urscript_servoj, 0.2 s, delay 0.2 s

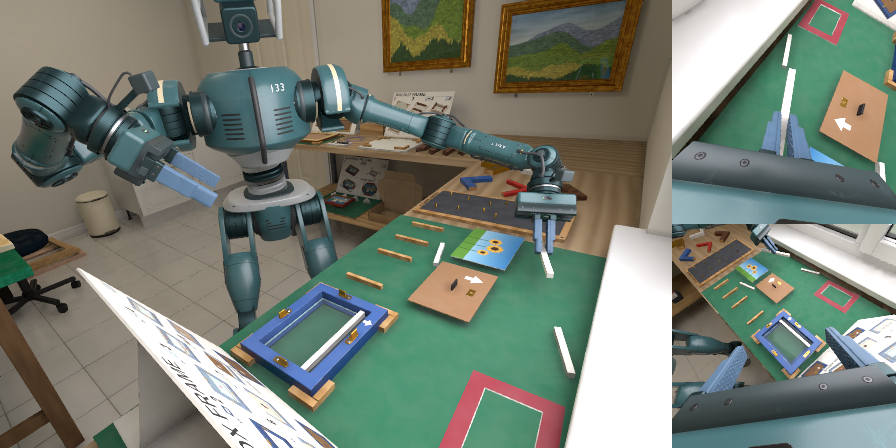R joints 82 38 -60 78 -66 80 -53, 548 -105 342, 3 74 -67, 100 2 7, 110. L joints 38 61 -32 53 -72 61 -67, 554 526 98, 58 -41 -70, -57 -82 1, 10. Torso joints 383. Base. Camera 1082 -37 496, -89 20 -42, 26 96 -9
servoj([1.4229, 0.6659, -1.0492, 1.3636, -1.1524, 1.3971, -0.9279]) # right
rq_move(0) # right
servoj([0.6570, 1.0718, -0.5536, 0.9220, -1.2539, 1.0700, -1.1767]) # left
rq_move(233) # left
set_torso([0.383])
set_base([0.000, 0.000, 0.0000])

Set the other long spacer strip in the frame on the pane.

servoj([1.4223, 0.6670, -1.0487, 1.3635, -1.1518, 1.3972, -0.9291]) # right
servoj([0.6560, 1.0725, -0.5538, 0.9249, -1.2544, 1.0685, -1.1750]) # left
rq_move(255) # left
set_base([0.007, -0.020, 0.0423])
